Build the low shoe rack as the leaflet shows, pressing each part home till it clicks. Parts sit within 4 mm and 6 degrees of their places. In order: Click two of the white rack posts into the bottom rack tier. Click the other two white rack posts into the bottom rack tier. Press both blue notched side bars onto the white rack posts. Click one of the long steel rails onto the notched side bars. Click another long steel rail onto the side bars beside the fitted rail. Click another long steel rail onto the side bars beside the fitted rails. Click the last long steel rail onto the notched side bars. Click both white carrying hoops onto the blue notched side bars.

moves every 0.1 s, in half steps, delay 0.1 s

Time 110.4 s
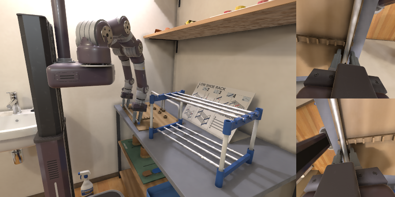C515 R482613501482598493591519536027e479494476 L450613579482598493409480465029e447493558

hold
hold
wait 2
R499470496 L499468496
R499438490 L499436490
R504416470502498498500 L500414468500498500500
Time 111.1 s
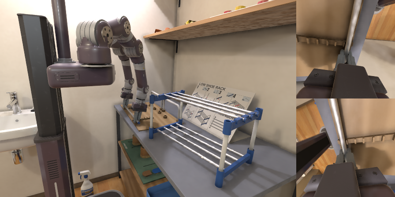C515 R482611500481598492591520535011e479493476 L450612578482598493409480464012e447491558

R507412446 L501410444500498500500
R508408433500496498500 L503410430500498500500
R509408429500496498500 L501410424500498498500
R511410431 L501412424500496498500
R511412431500496498500 L501412424
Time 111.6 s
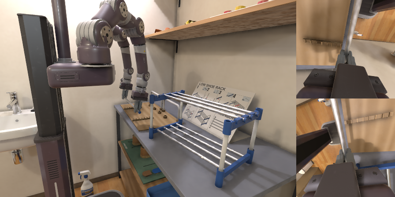C515 R484588488483598494591518538011e481467469 L451589565483598494409482463012e448466550

R511412431 L501412424500496500500
R509410431500496498500 L502412422500496498500
R509410429 L502412420
R511412429500496498500 L502414420500496498500
R517416428500496498500 L508418418
